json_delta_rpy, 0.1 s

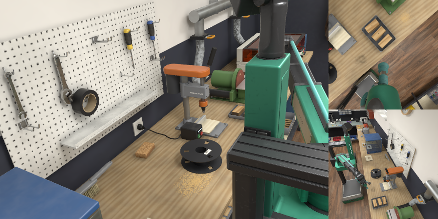R 774 353 310, 23 30 -93, 88 -48 6, 40. Camera -778 -4 880, 74 51 -43, 53 -84 -10

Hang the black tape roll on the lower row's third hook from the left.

{"arm": {"position": {"x": -14.1, "y": 9.6, "z": 5.0}, "rotation": {"roll": -0.6, "pitch": -2.3, "yaw": 2.9}}}
